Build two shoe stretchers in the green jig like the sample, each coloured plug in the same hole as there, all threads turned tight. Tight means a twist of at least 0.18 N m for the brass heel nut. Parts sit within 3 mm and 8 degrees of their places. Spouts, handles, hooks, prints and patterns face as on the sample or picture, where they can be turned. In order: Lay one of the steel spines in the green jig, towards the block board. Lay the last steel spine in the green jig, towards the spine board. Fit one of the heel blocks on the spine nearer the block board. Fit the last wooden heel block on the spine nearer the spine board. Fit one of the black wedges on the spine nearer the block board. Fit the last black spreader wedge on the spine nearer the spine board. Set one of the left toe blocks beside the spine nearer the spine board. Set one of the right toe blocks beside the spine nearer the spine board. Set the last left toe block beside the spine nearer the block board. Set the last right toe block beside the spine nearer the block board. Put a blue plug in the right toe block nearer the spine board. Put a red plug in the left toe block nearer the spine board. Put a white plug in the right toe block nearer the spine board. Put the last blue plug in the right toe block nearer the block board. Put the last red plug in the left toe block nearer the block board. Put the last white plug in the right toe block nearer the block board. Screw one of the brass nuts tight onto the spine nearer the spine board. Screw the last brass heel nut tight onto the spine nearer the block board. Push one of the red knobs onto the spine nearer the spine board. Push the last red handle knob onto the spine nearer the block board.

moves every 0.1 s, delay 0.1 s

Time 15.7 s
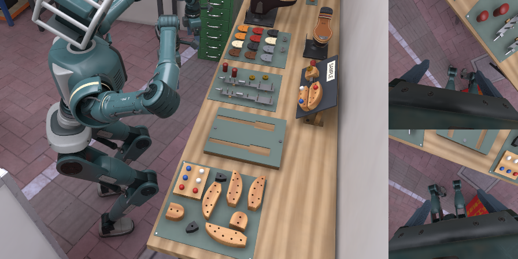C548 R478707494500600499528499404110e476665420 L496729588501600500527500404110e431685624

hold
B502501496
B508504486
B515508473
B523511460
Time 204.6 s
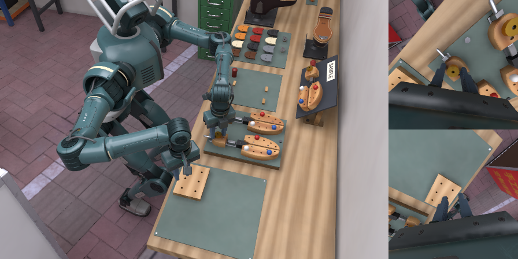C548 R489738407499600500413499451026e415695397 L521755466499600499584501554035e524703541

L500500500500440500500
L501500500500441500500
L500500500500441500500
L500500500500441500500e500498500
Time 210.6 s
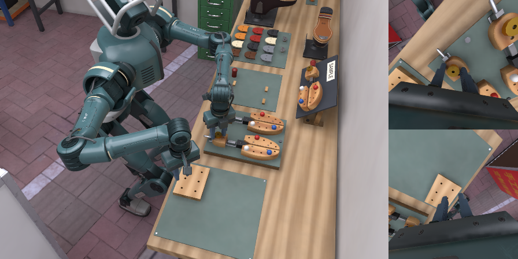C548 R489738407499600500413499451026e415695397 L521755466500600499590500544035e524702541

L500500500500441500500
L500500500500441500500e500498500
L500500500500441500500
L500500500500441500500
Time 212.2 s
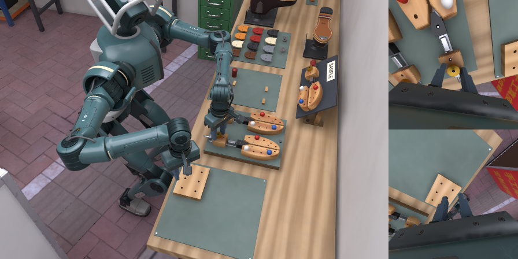C548 R489738407499600500413499451026e415695397 L521755466500600500433500426035e524701541

L500500500500441500500
L500499500499441500500e501496502
L500500500499440500500
L500500500500440500500
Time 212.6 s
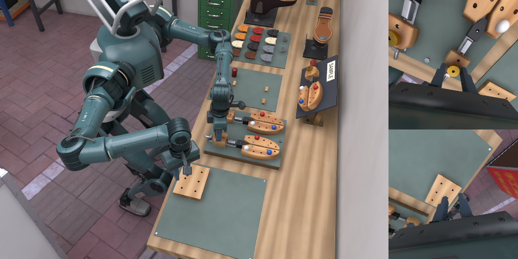C548 R489738407499600500413499451026e415695397 L521755466500600499514499401035e524700541

L500500500500444500500e499497499
L500500500500466500500
L500500500500488500500
L500499500
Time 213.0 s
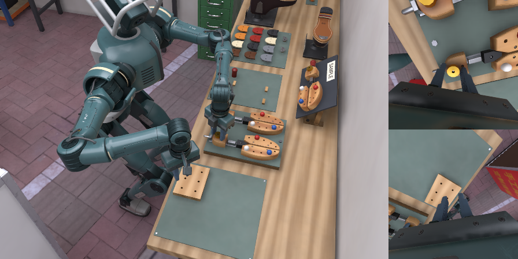C548 R489738407499600500413499451026e415696397 L521755466500600500571500429035e523699541

hold
L500500500500501500481
L500500500500502500500
L500500500500507500500
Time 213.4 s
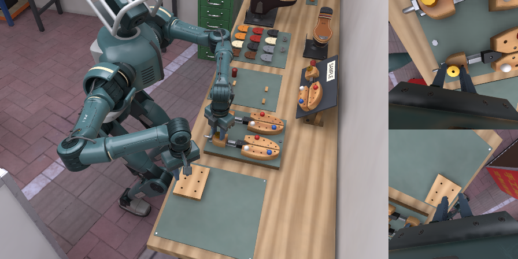C548 R489738407499600500413499451026e415696397 L521755466500600499570500429027e523699541

L500500500500527500500
L500500500500548500500
L500500500500557500500e500500499
L500500500500559500500
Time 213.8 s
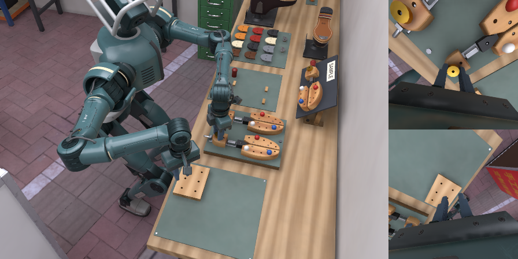C548 R489738407499600500413499451026e415696397 L521755466500600499529499404027e524700541

L500500500500559500500
L500500501500559500500
L500500501501559500500e500501501
L500500501501559500500
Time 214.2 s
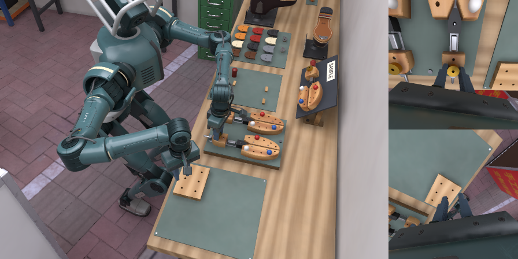C548 R489738407499600500413499451026e415695397 L521755466500600499445499417027e524701541

L500501501501560500500e499498498
L500501501501560500500
L500501501500559500500
L500501501500559500500
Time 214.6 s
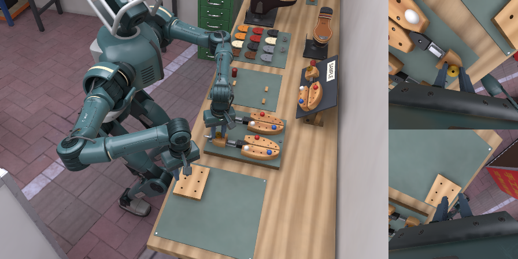C548 R489738407499600500413499451026e415695397 L521755466500600499401500489027e524701541

L500501501501560500500e499500499
L500501501501559499500
L500501501500559500500
L500501501500559500500e501500501
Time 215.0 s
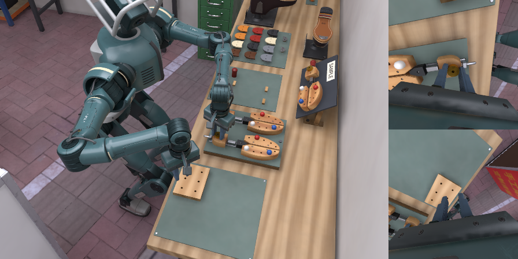C548 R489738407499600500413499451026e415696397 L521755466500600499437501577027e524702541

L501501501500559500500
L501501501500559500500
L501501501500560500500e500499499
L501501500500560500500
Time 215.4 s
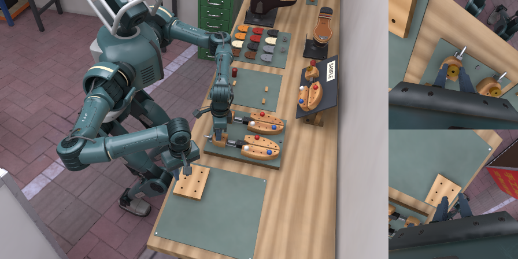C548 R489738407499600500413499451026e415695397 L521755466500600499509501600027e524702541

L501501500500559499500
L501501500500559499500
L500501500500559500500e500498499
L500501500500555500500
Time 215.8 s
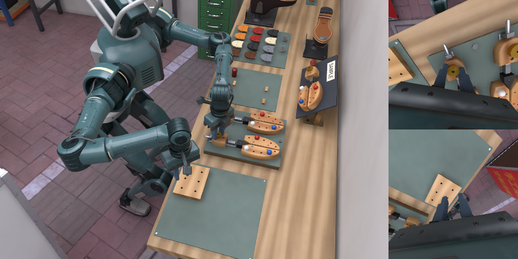C548 R489738407499600500413499451026e415695397 L521755466500600499588501547026e524702541

L500501500500535500500
hold
hold
hold
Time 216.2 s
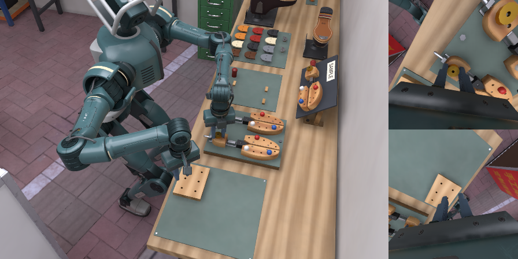C548 R489738407499600500413499451026e415695397 L521755466500600499598500518026e524702542

L500501500500498500510
L500501500500492500508
L500500500500472500500
L500499500500452500500
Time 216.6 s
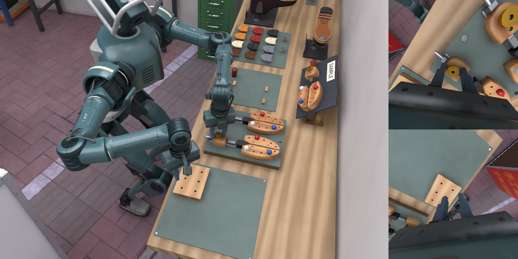C548 R489738407499600500413499451026e415695397 L521756466500600499596500528034e524703542

L500499500500443500500e500498500
L500500500500441500500
L500500500500441500500
L500500500500441500500e499497498
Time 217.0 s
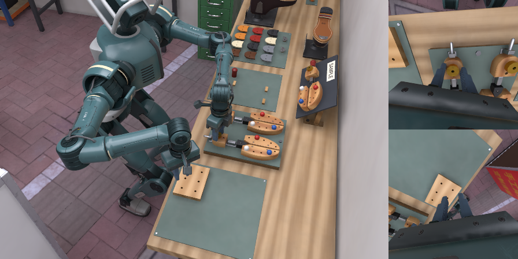C548 R489738407499600500413499451026e415694397 L521755466500600499544501590034e524702542

L500500500500440500500
L500499500500441500500
L500499500500441500500
L500500500500440500500e500499500
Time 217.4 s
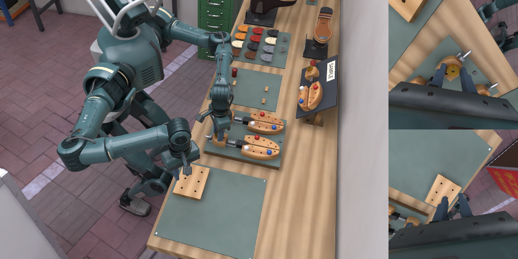C548 R489738407499600500413499451026e415696397 L521755466500600499459501591034e524702541

L500500500500440500500
L500500500500441500500e500498501
L500501500500441500500
L500500500500441500500e500498501
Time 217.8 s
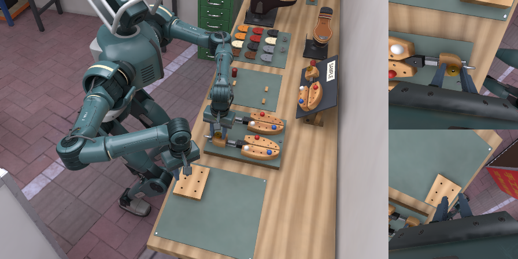C548 R489738407499600500413499451026e415694397 L521755466500600500404500526034e524702541

L500500500500441500500
L500499500500441500500e500498501
L499500500500441500500
L500500500500441500500e500498501
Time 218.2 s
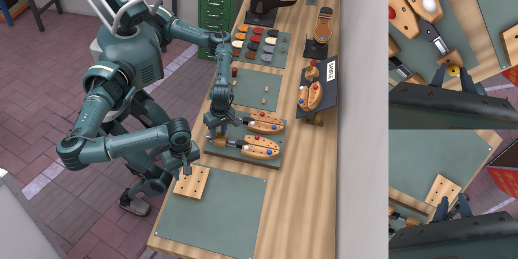C548 R489738407499600500413499451026e415695397 L521755466500600500418500442034e524701541

L500500500500441500500
L500500500500441500500e500497501
L500500500499441500500
L500499500499441500500
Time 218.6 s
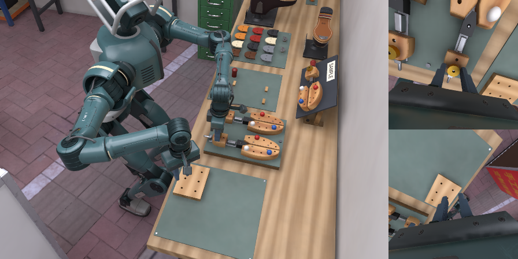C548 R489738407499600500413499451026e415695397 L521755466500600500492500400034e524700541

L500499500500441500500e500498501
L500500500500444500500
L500500499500465500500
L500500500500487500500
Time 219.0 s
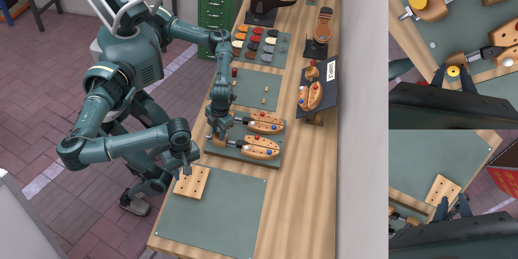C548 R489738407499600500413499451026e415695397 L521755466500600499567499426034e524700541

L500500500
hold
L500500500500501500482
L500500500500502500500
L500500500500507500500
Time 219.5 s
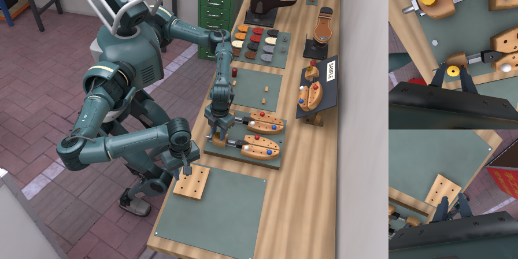C548 R489738407499600500413499451026e415695397 L521755466500600499570499429034e524700541

L500500500500525500500e500498501
L500500500500543500500
L500500500500552500500
L500501500500554500500
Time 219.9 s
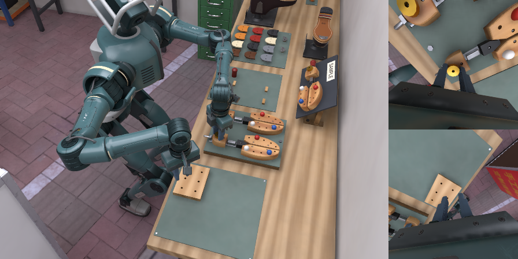C548 R489738407499600500413499451026e415695397 L521755466500600499532499405027e524700541

L500501500500554500500e500501500
L500501500500554500500
L500501501500554500500
L500501501500553500500e500499499
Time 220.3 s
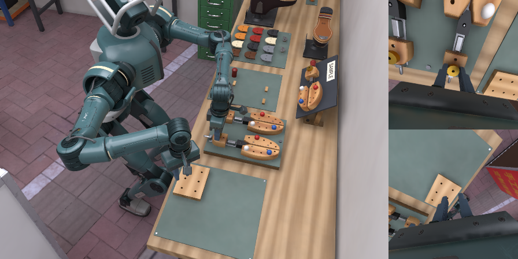C548 R489738407499600500413499451026e415695397 L521755466500600499463499407027e524701541

L500501501501554500500
L500501501501551500500
L500501501500539500500
L500501501500526500500
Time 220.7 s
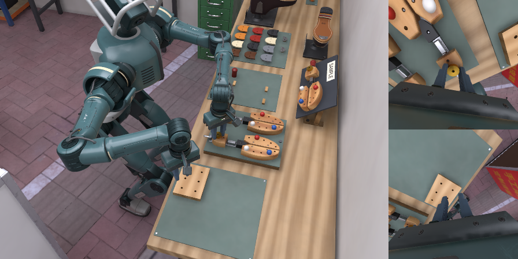C548 R489738407499600500413499451026e415696397 L521755466500600499408499460027e524701541

L500501501501519500500
L500501501501518500500
L500501501500518500500e500496499
L500501501500520500500
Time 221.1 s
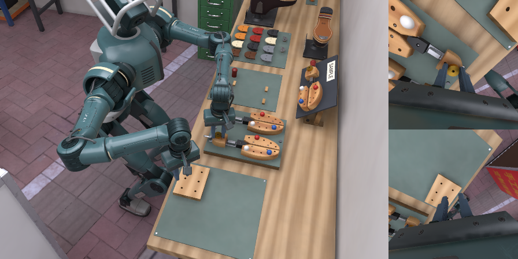C548 R489738407499600500413499451026e415696397 L521755466500600499400500493027e524702541

L500501501500532500500
L500501501500546500500
L500501501500552499500
L500501501500554499500
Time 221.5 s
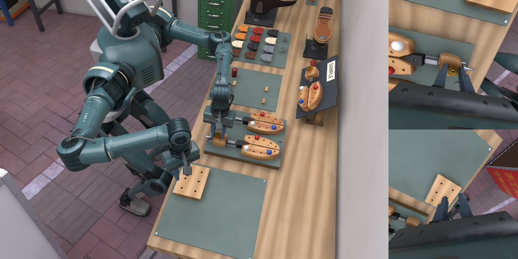C548 R489738407499600500413499451026e415695397 L521755466500600499412500548027e524702541

L500501500501554500500e499500499
L500501500501551500500
L501501501500537500500
L501501501500523500500
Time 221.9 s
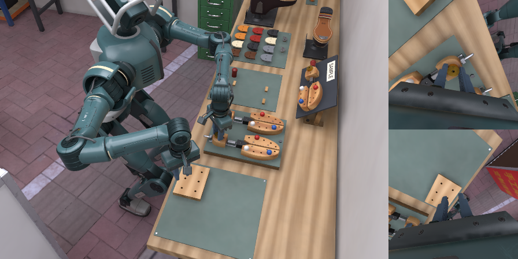C548 R489738407499600500413499451026e415695397 L521755466500600499462501593027e524702541

L501501500500516500500
L501501500500514500500
L501501500500513500500
L501501500500513500500e500498500
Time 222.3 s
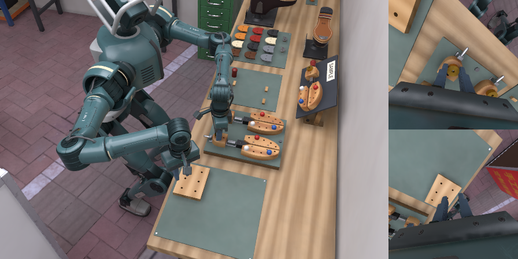C548 R489738407499600500413499451026e415695397 L521755466500600499491501600027e524703541

L501501500500514500500
L501501500500514500500
L501501500500514500500
L501501500500513500500
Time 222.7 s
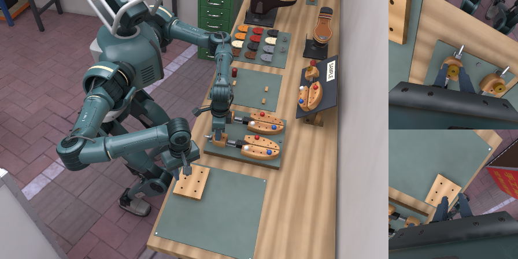C548 R489738407499600500413499451026e415695397 L521755466500600499514501599027e524702541

L501501500500510500500
L501501500500506500500
L501501500500505500500
L500500500500499500500
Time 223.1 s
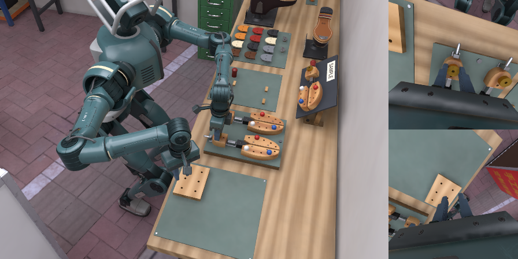C548 R489738407499600500413499451026e415695397 L521755466500600499526501596027e524702541

hold
hold
hold
hold
L501500500500505500500
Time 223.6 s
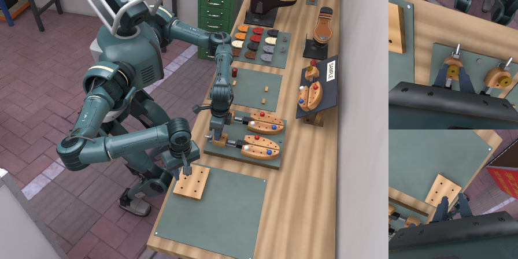C548 R489738407499600500413499451026e415695397 L521755466500600499526501597027e524703541

L501501500500510500500
L501501500500513500500
L502501500500512500500
L502502500500508500500
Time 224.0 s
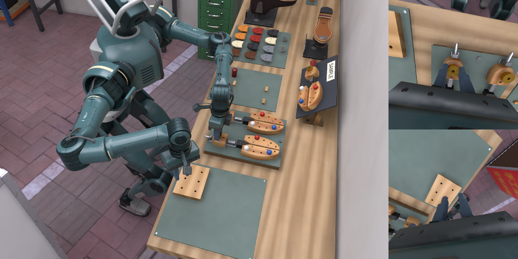C548 R489738407499600500413499451026e415695397 L521755466500600499539501592027e524703541

hold
hold
L501502500500505500500
L501502500500508500500
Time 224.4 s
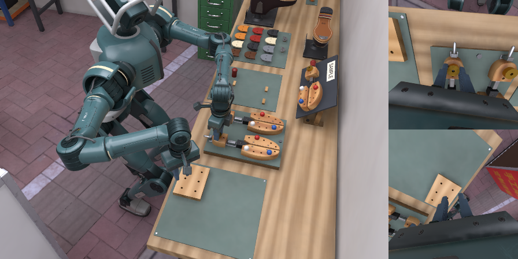C548 R489738407499600500413499451026e415695397 L521755466499600499543501590027e524703541

L501501500500510500500
L500501500500509500500
L500501501500506500500
hold
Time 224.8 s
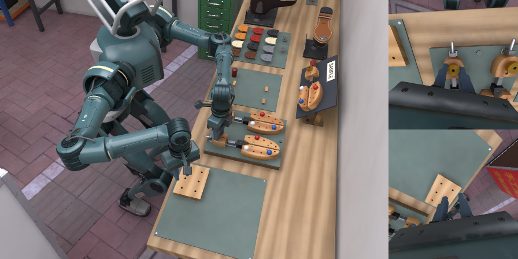C548 R489738407499600500413499451026e415695397 L521755466499600499553501585027e524703541

hold
L500501501501505500500
L500501501501510500500
L500501501500511500500
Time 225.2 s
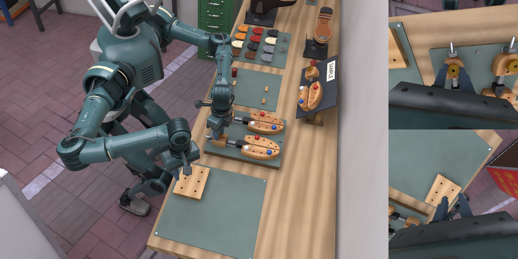C548 R489738407499600500413499451026e415695397 L521755466499600499557501582027e524703541

L500501501500510500500
L500501501500507500500
hold
hold
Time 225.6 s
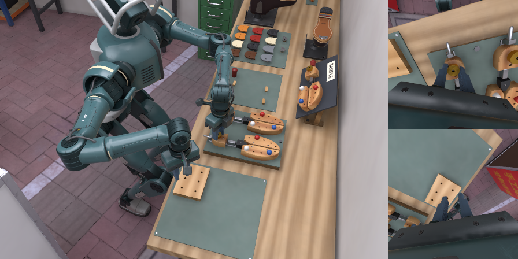C548 R489738407499600500413499451026e415695397 L521755466500600499568501573027e524703541

L501501500500505500500
L501501500500510500500
L500501501500512500500e500496499
L500501501501512500500
